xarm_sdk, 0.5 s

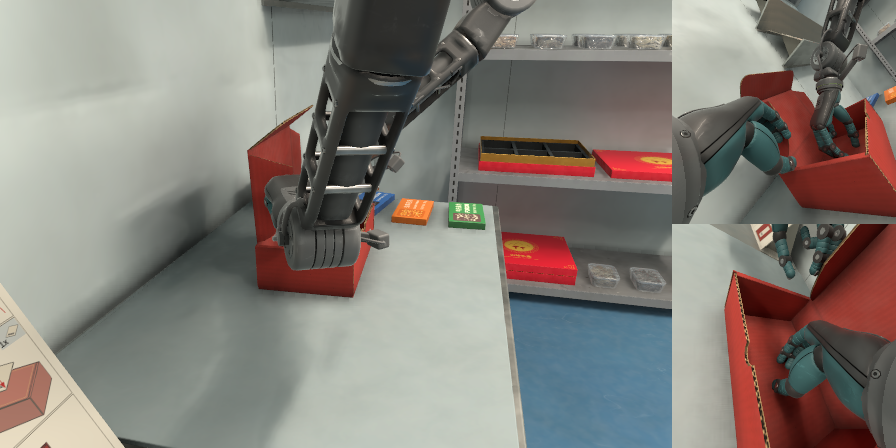R 168 -8 876, 0 0 -100, 60 80 0, 25, tips 15 27 124, 24 68 125, 6 67 125, -10 40 66. L 186 127 976, 39 -59 -71, -37 60 -71, 31, tips 15 -25 124, 24 -69 125, 7 -72 126, -10 -40 66. Base. Camera -63 823 1254, 23 -91 -35, -97 -25 0
right.set_servo_cartesian([168.1, -7.6, 875.7, 180.0, 0.3, 143.4])
right.set_gripper_position(225)
right.move_thumb(15.2, 27.0, 124.5)
right.move_index(24.0, 67.9, 125.5)
right.move_middle(5.9, 67.0, 125.1)
right.move_ring(-10.2, 40.4, 65.7)
left.set_servo_cartesian([185.7, 126.6, 975.6, -134.9, 0.7, -147.7])
left.set_gripper_position(274)
left.move_thumb(15.4, -24.6, 124.2)
left.move_index(24.1, -69.4, 125.4)
left.move_middle(6.6, -71.8, 126.0)
left.move_ring(-9.8, -40.5, 66.1)
base.move(0.0, 0.0, 0.0)

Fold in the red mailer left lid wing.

right.set_servo_cartesian([163.4, -10.9, 866.3, 179.6, 0.4, 143.7])
right.set_gripper_position(307)
right.move_thumb(13.5, 18.2, 126.1)
right.move_index(24.0, 67.3, 125.5)
right.move_ring(-10.2, 40.4, 65.8)
left.set_servo_cartesian([178.0, 138.4, 974.9, -134.4, 0.5, -152.7])
left.set_gripper_position(261)
left.move_thumb(15.3, -24.7, 124.2)
left.move_index(23.5, -68.9, 124.8)
left.move_middle(6.6, -69.8, 125.0)
left.move_ring(-9.8, -40.5, 66.2)
base.move(0.0, 0.1, 0.0)
